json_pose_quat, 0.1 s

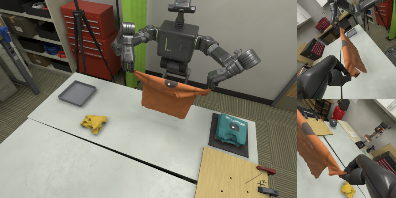R 574 -133 416, -1 0 -100, 91 41 -1, 0, tips 14 41 125, 19 54 126, 5 48 126, -13 47 122, -27 49 110. L 544 315 416, -1 0 -100, -24 97 0, 0, tips 15 -39 126, 17 -51 126, 6 -45 63, -10 -43 56, -22 -41 51. Base. Camera 1289 230 1026, -64 -23 -73, -36 93 2
{"right": {"position": [0.574, -0.133, 0.416], "rotation": [0.004, -0.545, -0.838, 0.005], "gripper": 0.000, "thumb": [0.014, 0.041, 0.125], "index": [0.019, 0.054, 0.126], "middle": [0.005, 0.048, 0.126], "ring": [-0.013, 0.047, 0.122], "little": [-0.027, 0.049, 0.110]}, "left": {"position": [0.544, 0.315, 0.416], "rotation": [0.006, 0.121, -0.993, -0.002], "gripper": 0.000, "thumb": [0.015, -0.039, 0.126], "index": [0.017, -0.051, 0.126], "middle": [0.006, -0.045, 0.063], "ring": [-0.010, -0.043, 0.056], "little": [-0.022, -0.041, 0.051]}, "base": [0.000, 0.000, 0.000]}

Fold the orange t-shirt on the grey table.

{"right": {"position": [0.574, -0.132, 0.396], "rotation": [0.005, -0.545, -0.838, 0.005], "thumb": [0.019, 0.075, 0.108], "index": [0.020, 0.034, 0.117], "middle": [0.005, 0.038, 0.120]}, "left": {"position": [0.545, 0.315, 0.395], "rotation": [0.011, 0.121, -0.993, 0.000], "thumb": [0.019, -0.075, 0.109], "index": [0.023, -0.020, 0.108], "ring": [-0.011, -0.042, 0.056], "little": [-0.021, -0.041, 0.051]}}
